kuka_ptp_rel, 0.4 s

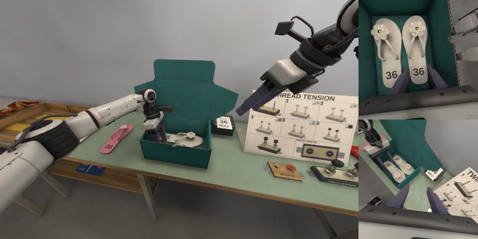R joints 89 46 -50 103 -95 103 23, 517 -200 274, 41 24 -88, 51 -86 0, 60. L joints 81 19 -79 56 -85 93 -58, 556 106 24, -18 -23 -96, -98 9 16, 59. Torso joints 241. Base. Head 4 34. Camera 158 6 468, 82 5 -57, 6 -100 0

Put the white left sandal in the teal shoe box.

L: GRIP(69.6)
